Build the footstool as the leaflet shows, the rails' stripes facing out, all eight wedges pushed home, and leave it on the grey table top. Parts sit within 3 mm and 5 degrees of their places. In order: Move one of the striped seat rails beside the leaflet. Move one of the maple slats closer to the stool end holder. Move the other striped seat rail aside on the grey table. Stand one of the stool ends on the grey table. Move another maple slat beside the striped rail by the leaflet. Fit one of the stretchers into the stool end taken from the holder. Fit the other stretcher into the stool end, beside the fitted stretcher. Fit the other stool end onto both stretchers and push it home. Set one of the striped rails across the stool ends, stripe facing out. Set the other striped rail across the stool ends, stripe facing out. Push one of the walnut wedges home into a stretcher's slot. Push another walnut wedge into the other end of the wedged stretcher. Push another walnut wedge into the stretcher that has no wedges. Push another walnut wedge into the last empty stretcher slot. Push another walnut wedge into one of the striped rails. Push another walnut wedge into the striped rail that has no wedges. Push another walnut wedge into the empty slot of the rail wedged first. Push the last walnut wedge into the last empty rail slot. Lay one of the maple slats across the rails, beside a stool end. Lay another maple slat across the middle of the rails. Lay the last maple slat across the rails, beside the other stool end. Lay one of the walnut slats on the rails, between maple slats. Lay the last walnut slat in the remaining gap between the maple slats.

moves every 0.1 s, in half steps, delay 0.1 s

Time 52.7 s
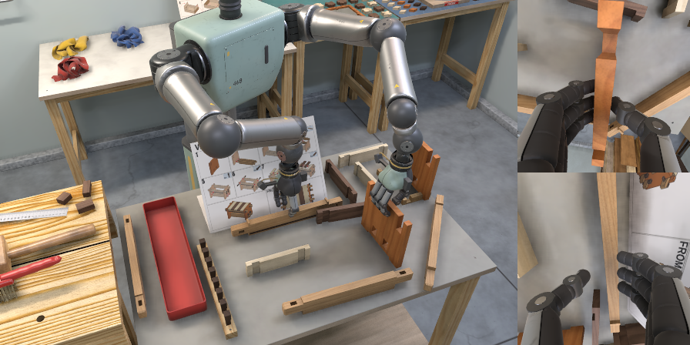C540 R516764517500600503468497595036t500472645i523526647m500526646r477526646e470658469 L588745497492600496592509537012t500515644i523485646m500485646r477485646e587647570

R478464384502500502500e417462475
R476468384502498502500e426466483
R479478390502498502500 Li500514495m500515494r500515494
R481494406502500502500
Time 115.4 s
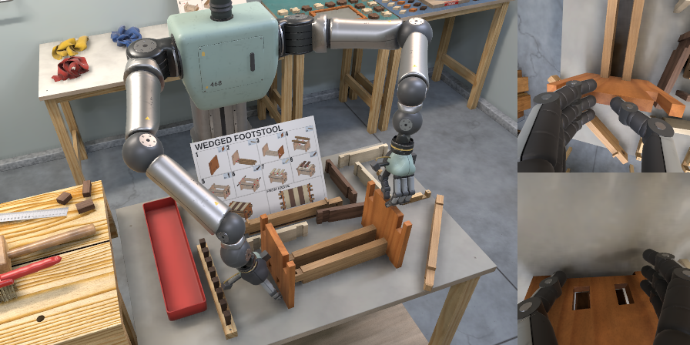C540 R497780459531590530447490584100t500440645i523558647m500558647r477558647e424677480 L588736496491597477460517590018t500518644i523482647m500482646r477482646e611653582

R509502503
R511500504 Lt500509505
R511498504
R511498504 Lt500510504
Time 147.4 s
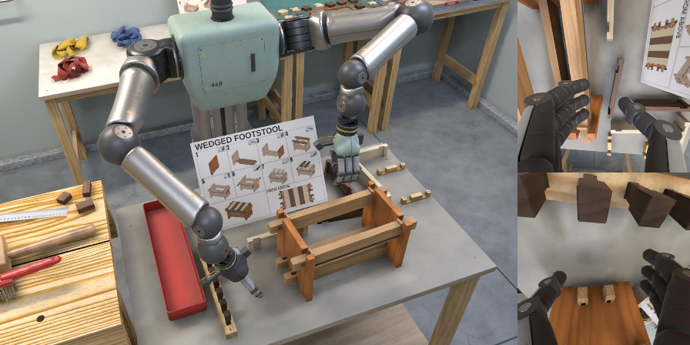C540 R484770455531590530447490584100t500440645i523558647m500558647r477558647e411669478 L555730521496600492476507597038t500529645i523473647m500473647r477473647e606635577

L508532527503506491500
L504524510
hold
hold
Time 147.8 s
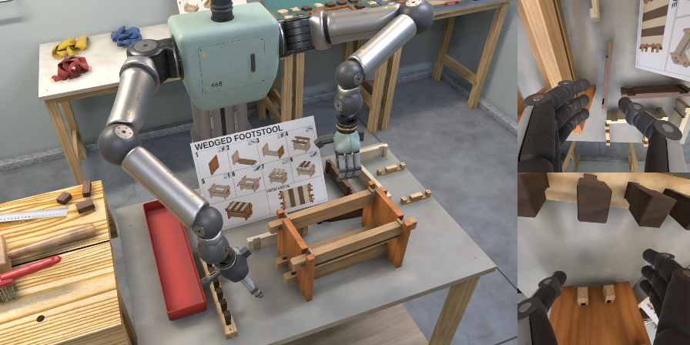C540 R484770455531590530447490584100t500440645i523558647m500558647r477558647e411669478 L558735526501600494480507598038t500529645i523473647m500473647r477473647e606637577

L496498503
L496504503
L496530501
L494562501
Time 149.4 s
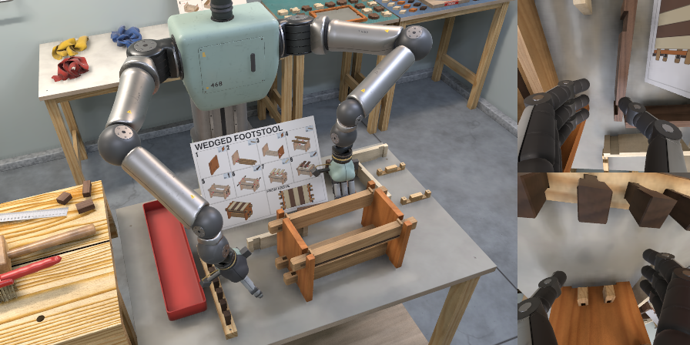C540 R484770455531590530447490584100t500440645i523558647m500558647r477558647e411668478 L556762526501600494480506598038t500529645i523473647m500473647r477473647e606655569

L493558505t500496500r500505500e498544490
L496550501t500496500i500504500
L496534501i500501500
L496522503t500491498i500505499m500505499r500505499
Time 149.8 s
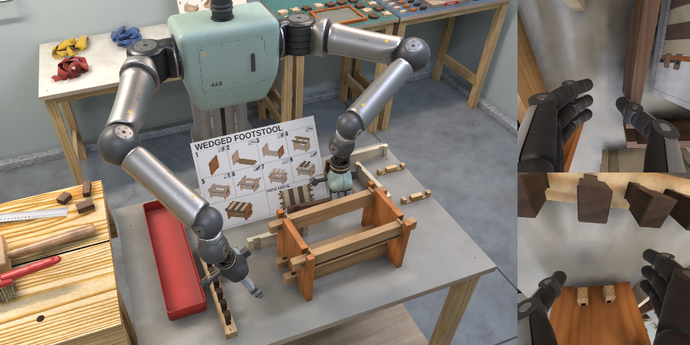C540 R484770455531590530447490584100t500440645i523558647m500558647r477558647e411668478 L555773526500600495479505598029t500525645i523478647m500478647r477478647e606662567

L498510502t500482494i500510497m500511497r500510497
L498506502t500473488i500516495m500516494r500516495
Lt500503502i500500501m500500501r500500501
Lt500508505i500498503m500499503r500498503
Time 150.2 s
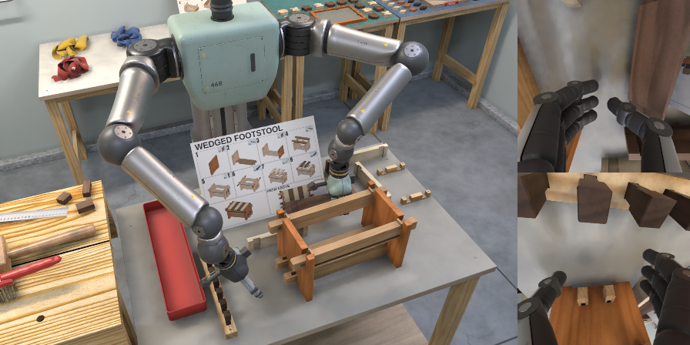C540 R484770455531590530447490584100t500440645i523558647m500558647r477558647e411668478 L555776526500600495479505598004t500509640i523487644m500488644r477487644e605664566

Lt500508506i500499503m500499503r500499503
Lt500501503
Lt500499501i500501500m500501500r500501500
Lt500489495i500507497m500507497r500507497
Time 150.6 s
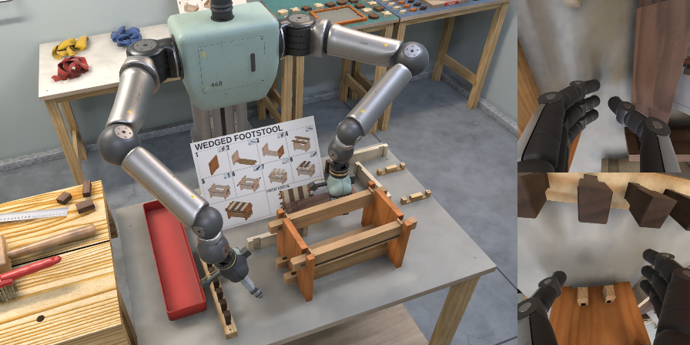C540 R484770455531590530447490584100t500440645i523558647m500558647r477558647e411668478 L555776526500600495479505598009t500514645i523487647m500488647r477488647e605664566

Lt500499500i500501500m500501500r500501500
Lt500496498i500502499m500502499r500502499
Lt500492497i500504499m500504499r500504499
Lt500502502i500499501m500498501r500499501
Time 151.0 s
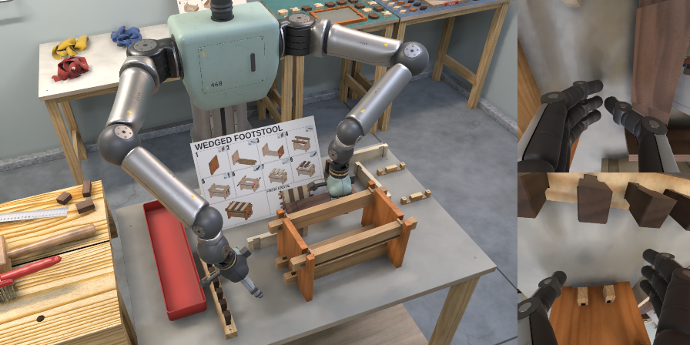C540 R484770455531590530447490584100t500440645i523558647m500558647r477558647e411668478 L555776526500600495479505598002t500510643i523490646m500491646r477490646e605664566

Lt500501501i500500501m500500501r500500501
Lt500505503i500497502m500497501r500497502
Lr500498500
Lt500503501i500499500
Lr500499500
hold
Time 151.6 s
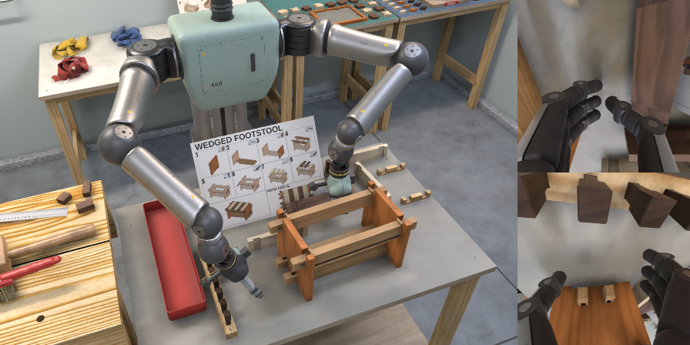C540 R484770455531590530447490584100t500440645i523558647m500558647r477558647e411668478 L555776526500600495479505598006t500512645i523489647m500489647r477489646e605664566

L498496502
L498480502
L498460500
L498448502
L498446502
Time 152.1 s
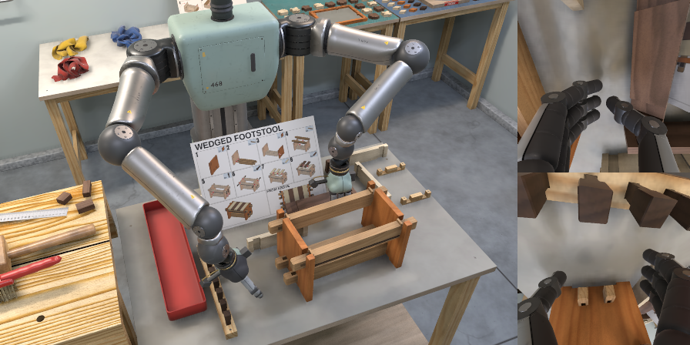C540 R484770455531590530447490584100t500440645i523558647m500558647r477558647e411668478 L555772526500600495479505598006t500513645i523489646m500489647r477489647e606662567

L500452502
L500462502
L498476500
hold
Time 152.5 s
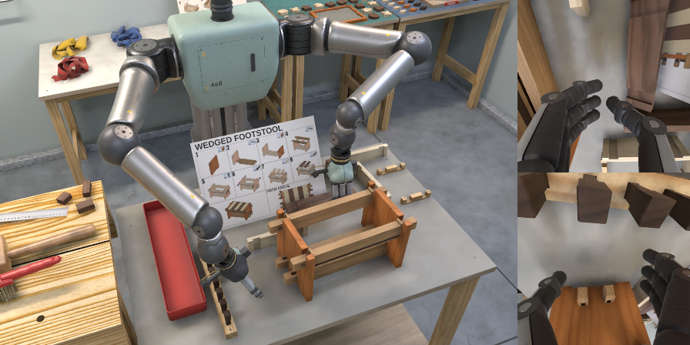C540 R484770455531590530447490584100t500440645i523558647m500558647r477558647e411668478 L555762526500600495480505598006t500513645i523489646m500489647r477489647e607657570

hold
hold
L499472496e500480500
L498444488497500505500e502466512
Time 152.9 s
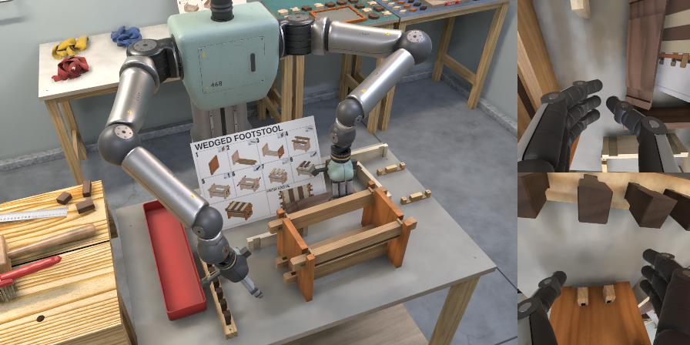C540 R484770455531590530447490584100t500440645i523558647m500558647r477558647e411669478 L555761526500600495479505598006t500513645i523489646m500489647r477489647e607655570

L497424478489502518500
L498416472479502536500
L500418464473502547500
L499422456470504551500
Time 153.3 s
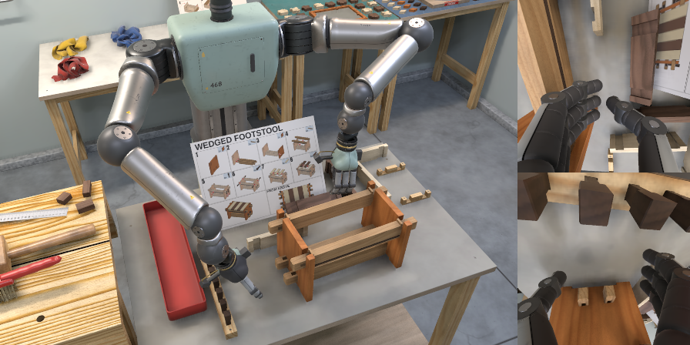C540 R484770454531590530447490584100t500440645i523558647m500558647r477558647e411668478 L554747521486598487479510597006t500513645i523489646m500489647r477489647e611652583

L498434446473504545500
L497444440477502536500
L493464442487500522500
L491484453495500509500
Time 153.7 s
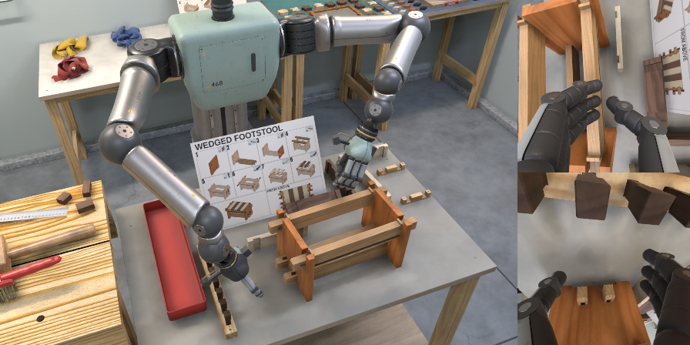C540 R484770455531590530447490584100t500440645i523558647m500558647r477558647e412669478 L554731508454583468475522594006t500513645i523489646m500489647r477489647e613655598

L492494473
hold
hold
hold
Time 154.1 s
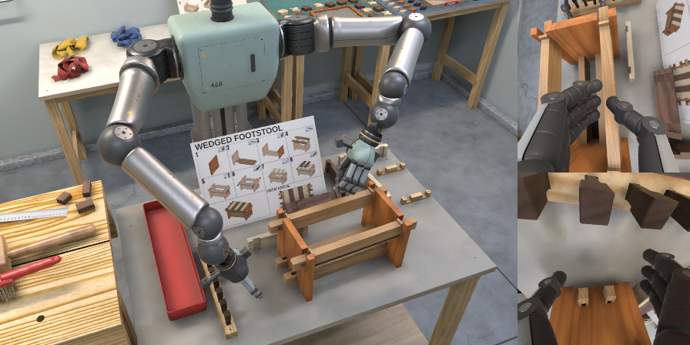C540 R484770454531590530447490584100t500440645i523558647m500558647r477558647e411669478 L552730502452582468475522594006t500513645i523489646m500489647r477489647e613655595

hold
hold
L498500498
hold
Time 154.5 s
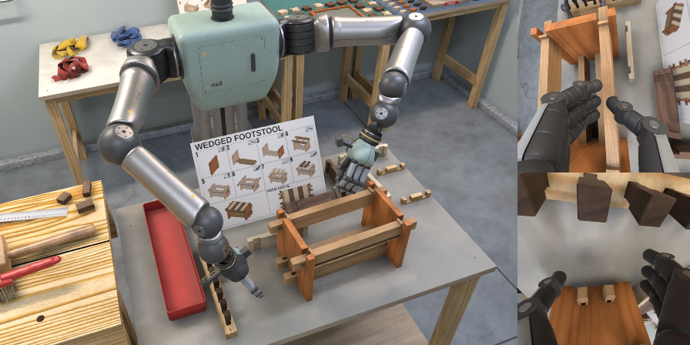C540 R484770455531590530447490584100t500440645i523558647m500558647r477558647e411668478 L553730503452581468475523594006t500513645i523489646m500489647r477489647e613655595

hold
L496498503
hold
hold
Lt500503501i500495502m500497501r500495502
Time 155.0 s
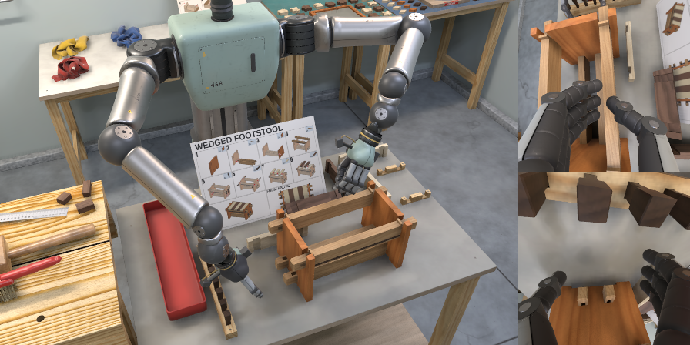C540 R484770455531590530447490584100t500440645i523558647m500558647r477558647e411669478 L552730503452581468475523594006t500513645i523489646m500489647r477489647e613655595

Lt500518506i500480505m500482505r500475506
Lt500541506i500439500m500460505r500449503
Lt500552501i500420485m500447500r500430490
Lt500547496i500434479m500455495r500441483
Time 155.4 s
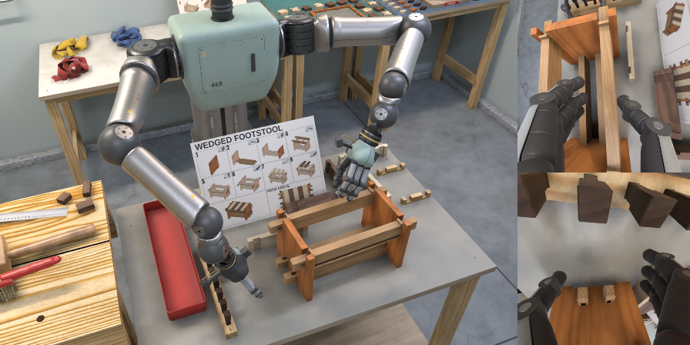C540 R484770455531590530447490584100t500440645i523558647m500558647r477558647e411669478 L552730503452581468475523594056t500536651i523451652m500463653r477454653e613655595

Lt500530494i500464481m500473494r500463484
Lt500517495i500485489r500485491
Lr500488491
Li500497497r500491493
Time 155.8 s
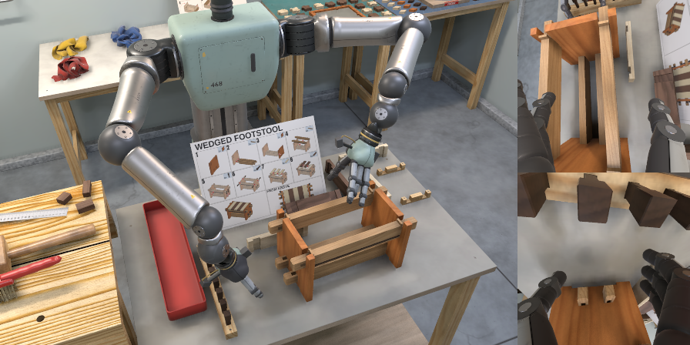C540 R484770455531590530447490584100t500440645i523558647m500558647r477558647e411669478 L552730503452581468475523594126t500573647i523399631m500427647r477406636e613655595

Ri500503500m500501500r500503500
Rt500495501i500513498m500505500r500514498 Li500499499
Rt500490501i500527493m500511500r500528493 Li500496497r500499499
Rt500488501i500538485m500514500r500535487
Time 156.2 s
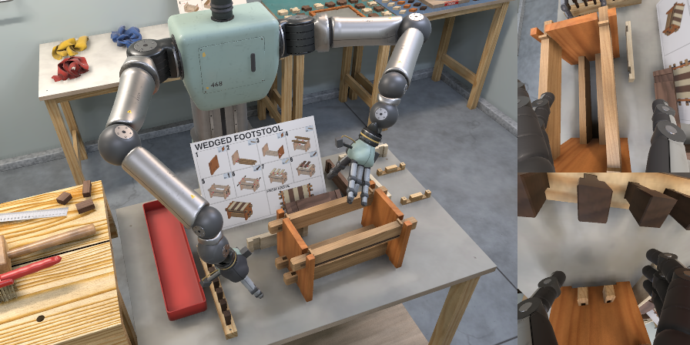C540 R484770455531590530447490584106t500437645i523566646m500561647r477566646e411669478 L552730503452581468475523594126t500576645i523400632m500427647r477399630e613655595

Rt500489499i500528487m500511499r500526488 Li500498498
Ri500515491r500515490
Ri500507494r500509493
Rm500501500
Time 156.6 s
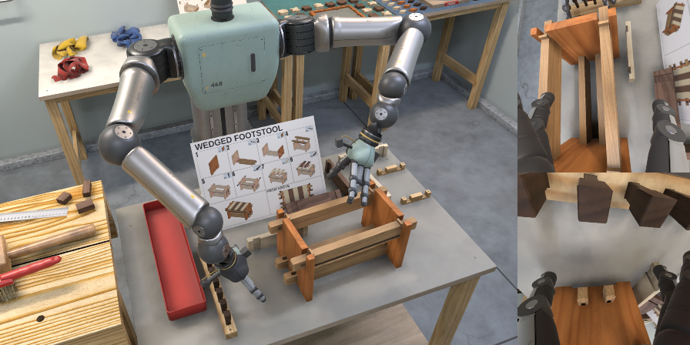C540 R484770455531590530447490584126t500426645i523599632m500573646r477597633e411669478 L552730503452581468475523594126t500576645i523397629m500427647r477399630e613655595

hold
R488484498t500501500m500499500r500502499 L490500500t500496500m500503500e498492488
R472462492 L475500498t500493500m500506500
R455438487 L463498494498500500500t500490500m500509500
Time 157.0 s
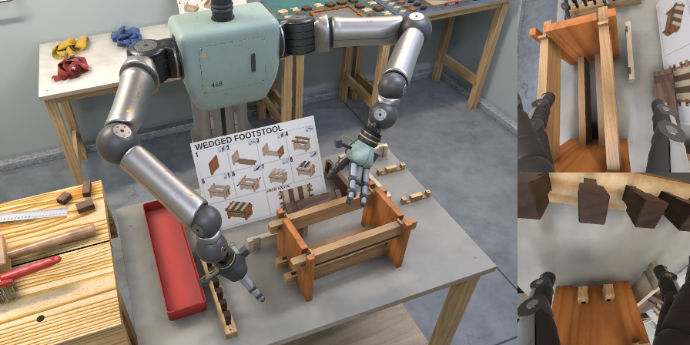C540 R483768454531590530447490584126t500425645i523602629m500573646r477603629e410668478 L551730502452581468475523594126t500574646i523397629m500429647r477399630e613654595

R440418481 L456500493498500502500t500490499m500510499
R436412480r500501499 L450500494498500502500t500491499m500510499
R438416481 L446502492496500503500t500493499m500510499
R449428486 L442504491496500503500t500494500m500511500
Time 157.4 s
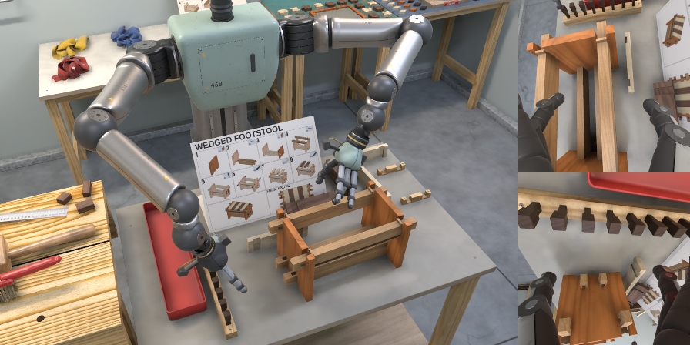C540 R471751450531590529447491584126t500426645i523602629m500573646r477601630e400658479 L542731500451581467475523594103t500562645i523397629m500442646r477399630e612654590

R459440486 L442504491497500505500t500494500m500511501
R472460492 L440502489495500505500t500493500m500511501e492502461
R488480498 L438504490495500505500t500492500m500512500e491502459
R496496503 L438504490495500507500t500491500m500511500e490508459
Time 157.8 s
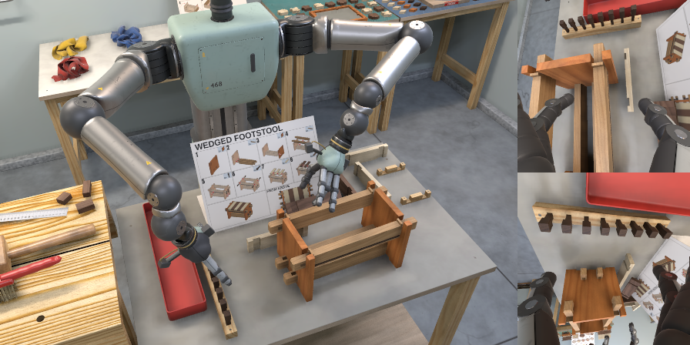C540 R463740447531590530447491584126t500426645i523602629m500573646r477602630e394651481 L529732498449578464474525593083t500555645i523397629m500454647r477399630e611655582

L438504492495500509500t500491500m500511500e488510459
L436506492497502509500t500491500m500511500e489512457
L438506492497500509500t500491500m500512500
L436508494497500509500t500491500m500512500
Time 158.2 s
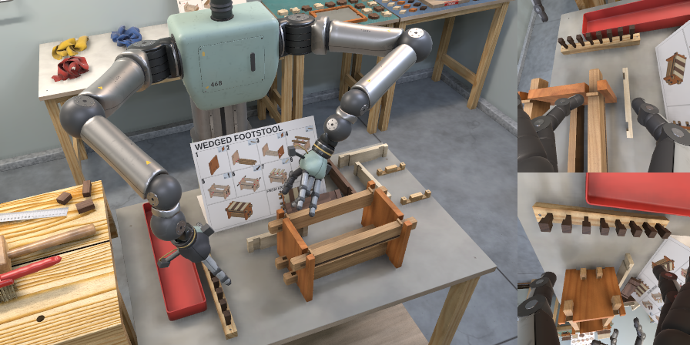C540 R463740447531590530447490584126t500426645i523602629m500573646r477602630e394650481 L515733496444574463473526593061t500546645i523397629m500468647r477399630e608656573

L436506492498500511500t500491500m500512500
L436510492498498511500t500490500m500506500
L438510492498498512500t500489500m500505500
L440512493498498512500t500488500e480524463
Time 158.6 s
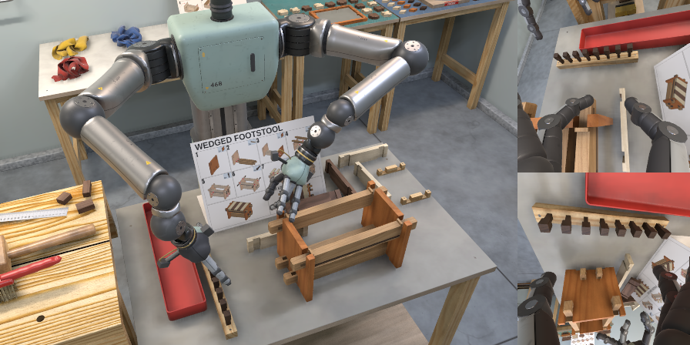C540 R463740447531590530447490584126t500426645i523602629m500573646r477602630e394650481 L501735493439569462470525592039t500536646i523397629m500479647r477399630e604662564

L440514493500498514500t500488499
L438516494500498514500t500496499i500501501m500505498
L439516496500496514500t500489496i500505504m500517493r500501501
L443518495500496514500t500497500i500501500m500499500r500499499
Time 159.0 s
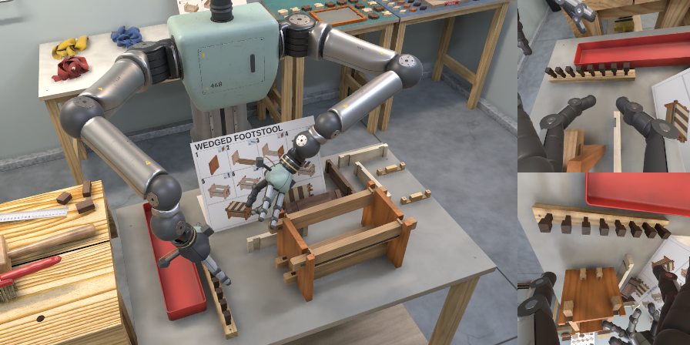C540 R463740447531590530447490584126t500426645i523602629m500573646r477602630e394650481 L488739492433563461467521592024t500525645i523397629m500484646r477399630e599668556

L443522497502496516500t500496501i500499499e471542472
L445526497502496516500r500498498e470544474
L445530499502496514500e470548478
L447534498502496514500e469550481
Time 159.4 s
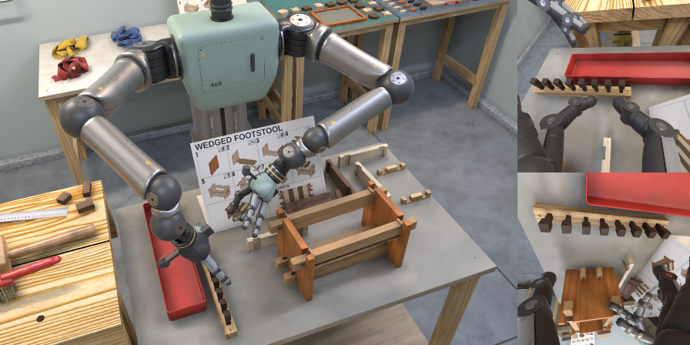C540 R463740447531590530447490584126t500426645i523602629m500573646r477602630e394650481 L475744490428556460462515591021t500521645i523397629m500482646r477399631e593677550

L451534500502496514500r500497497
L456536501502496512500
L462538502500496510500
L470540503499496508500
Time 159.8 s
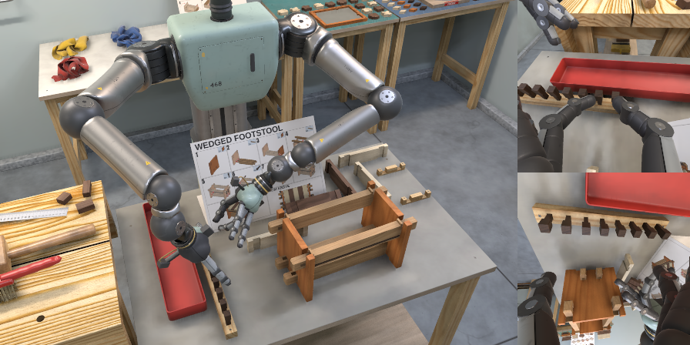C540 R463740447531590530447490584126t500426645i523602629m500573646r477602630e394650481 L463753490423550459458510590021t500520645i523397629m500482647r477399631e585691547

L475542506501498506500
L481538505501498506500e477530496
L486534504
L492530503
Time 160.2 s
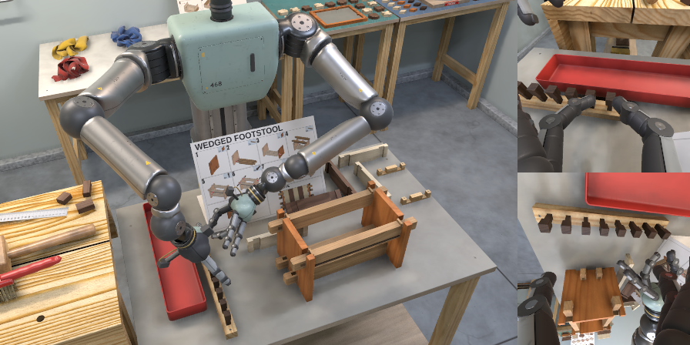C540 R463740447531590530447490584126t500426645i523602629m500573646r477602630e394650481 L459761490422547458456507590021t500520645i523397629m500482647r477399631e581697547

L496528503
L499522504500500502500
hold
hold
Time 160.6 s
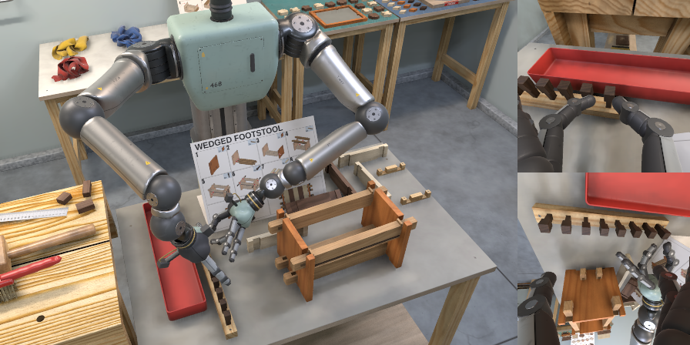C540 R463740447531590530447490584126t500426645i523602629m500573646r477602630e394650481 L458767490422546458456507590021t500520645i523397629m500482647r477399631e579701547

hold
L500498502
hold
hold
R503498504 L503498504
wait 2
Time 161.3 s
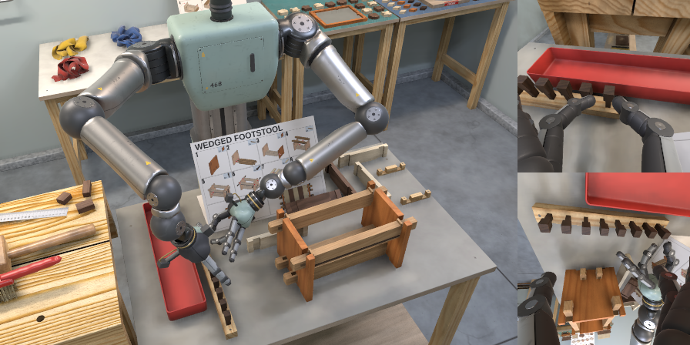C540 R463740447531590530447490584126t500426645i523602629m500573646r477602630e394650481 L458767491422546458456507590021t500520645i523397629m500482647r477399631e579702548

R501498504
hold
L498500502
L488508502500498500500
L478518499
L475520498
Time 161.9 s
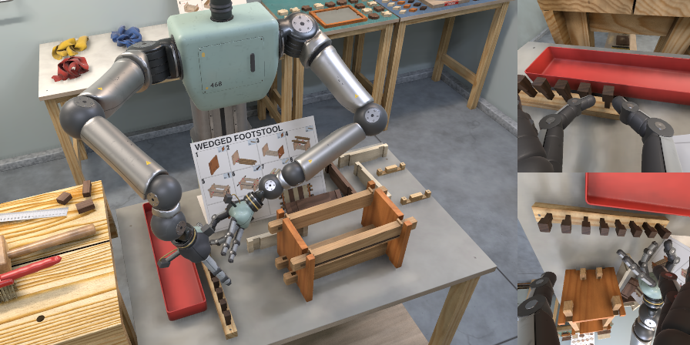C540 R463740447531590530447490584126t500426645i523602629m500573646r477602630e394650481 L457768491422546458456507589021t500520645i523397629m500482647r477399631e578702547

L481518497
L489510498
L494504501t500497500m500502500r500498498
L496502503t500494500m500505500
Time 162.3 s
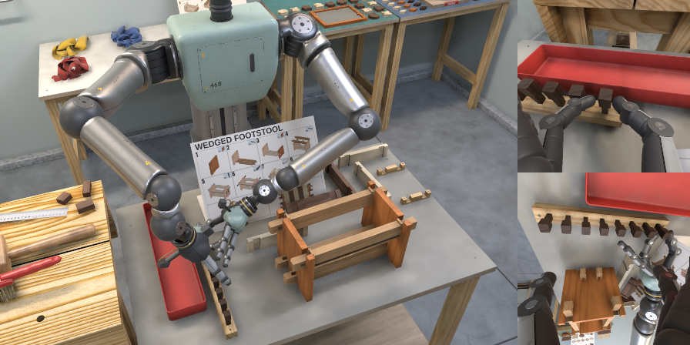C540 R463740447531590530447490584126t500426645i523602629m500573646r477602630e394650481 L453772489422546458456507589021t500520645i523397629m500482647r477400631e573706546

L496500503
Lt500494500m500505500e497498494
Lt500494498i500501501m500509497
Lt500483492i500505504m500527487r500500499
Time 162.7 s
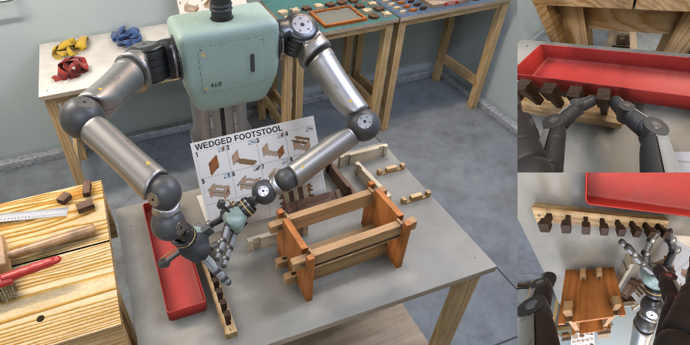C540 R463740447531590530447490584126t500426645i523602629m500573646r477602630e394650481 L452772489422546458456507589014t500516646i523397629m500484647r477400632e573706546

Lt500473484i500506505m500540473r500503503
Lt500470482i500506505m500543470r500506504
Lt500470482i500506505m500544469r500506504
Li500506505r500506504
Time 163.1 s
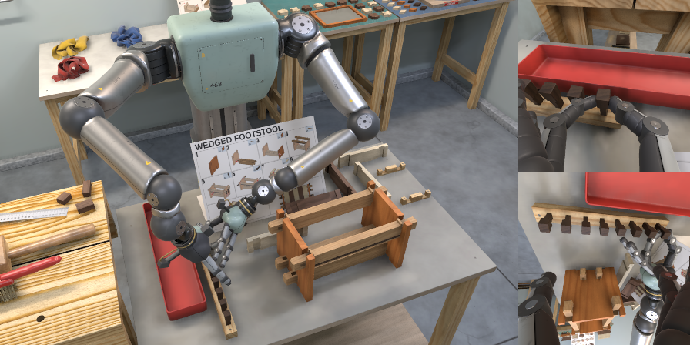C540 R463740447531590530447490584126t500426645i523602629m500573646r477602630e394650481 L452772490422546458456507589010t500514644i523403634m500486646r477406636e573706546

Lt500471483i500507505r500507504
Li500507504r500507504
Li500507504r500507504
Li500507504r500507504
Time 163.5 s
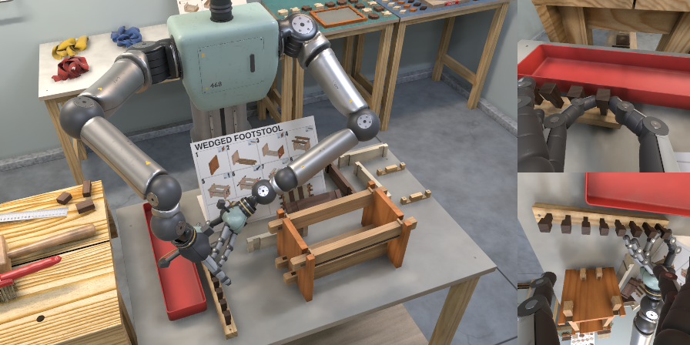C540 R463740447531590530447490584126t500426645i523602629m500573646r477602630e394650481 L452772490422546458456507589010t500514644i523413640m500486646r477415641e573706546

Li500507504r500507504
Rt500502500m500497500r500501499 L502494502
Rt500506500m500494500 L505468503498500500500
Rt500509500m500491500 L509438505i500503501e524466496
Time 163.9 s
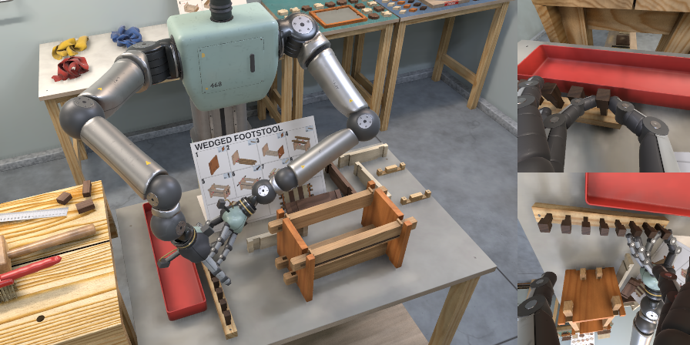C540 R463740447531590530447490584126t500427645i523602629m500571646r477601630e394650481 L452771490422546458456507589010t500514644i523419644m500486646r477421645e573706546

Rt500510500m500490500 L534418509500502502500e545448503
Rt500510500m500490500 L561412513e566436518
Rt500508500m500490500 L583412515501504504500e579430536
Rt500507500m500489500 L592414518501508506500e578428548
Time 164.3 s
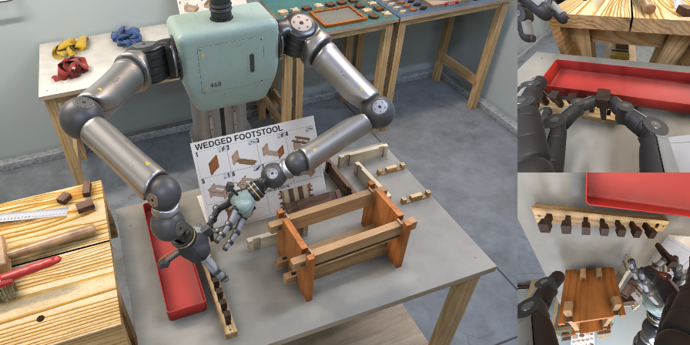C540 R463740447531590530447490584102t500439645i523602629m500559646r477601631e394650481 L461754491421545458456506590010t500514644i523421645m500486646r477421645e582696547

Rt500506499m500489500 L598420517501508506500e574430559
Rt500506499m500489500 L599424515501508506500e567432566
Rt500507499m500489500 L603430514503508506500e560438574
Rt500508500m500488500 L606436516503508506500e551446577
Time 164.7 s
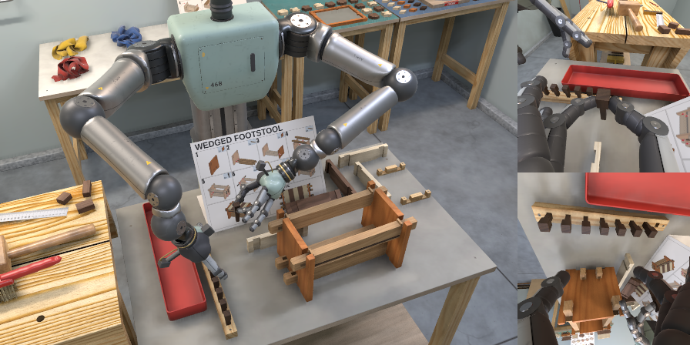C540 R463740447531590530447490584079t500447645i523602629m500544646r477601631e394650481 L486735494417542463461503592010t500514644i523421645m500486646r477421645e602678564

Rt500509500m500488500 L609440513503508506500e543450578
Rt500509500m500488500 L613440513503506506500e535454580
Rt500509500m500488500 L613448513503506506500i500501501e526464573
Rt500509500m500488500 L615452512503506506500e519468572
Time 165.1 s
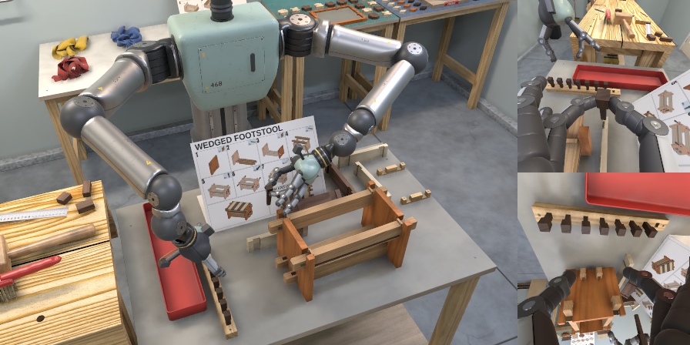C540 R463740447531590530447490584056t500456645i523602629m500530647r477601631e394650481 L510722496414539468465500594010t500514644i523421645m500486646r477421645e611668582

Rt500509500m500489500 L615456510503504506500e514472561
Rt500510500m500495500 L619460510503502506500
Rt500511500m500496500 L623468509503502506500
Rt500512500 L621474509503500504500
